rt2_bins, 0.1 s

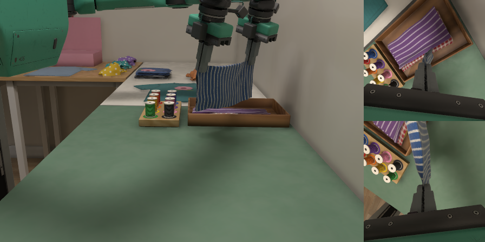R 572 23 198, -19 17 -97, 77 -59 -25, 2. L 699 192 198, -13 24 -96, 77 -58 -25, 3. Base. Camera 664 -848 321, -15 94 -29, 99 16 1

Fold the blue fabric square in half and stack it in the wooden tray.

0 125 140 128 130 129 120 255 130 136 128 132 129 120 250 128 128 128
